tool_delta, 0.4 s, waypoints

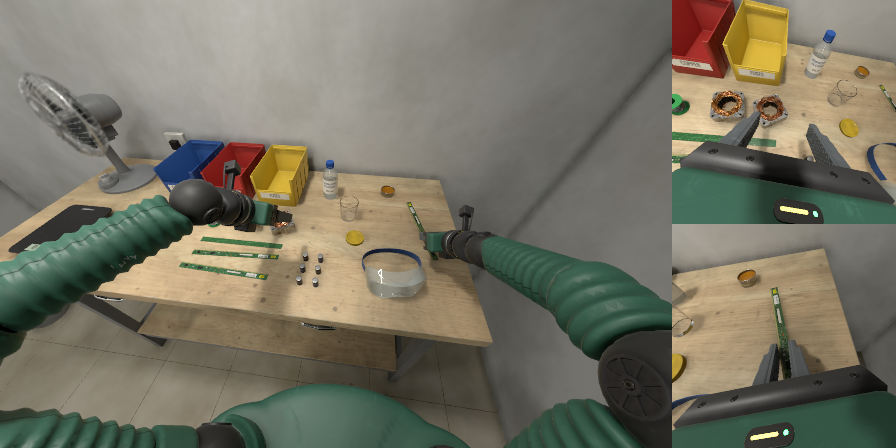R 289 536 467, -5 68 74, 100 0 6, 18. L -170 417 439, 17 73 66, 97 0 -25, 80. Base. Head 6 46. Camera 740, 0 72 70, 100 0 0

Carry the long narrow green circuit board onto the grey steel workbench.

R492500508500500500482 L500500500500500500500 B500500500
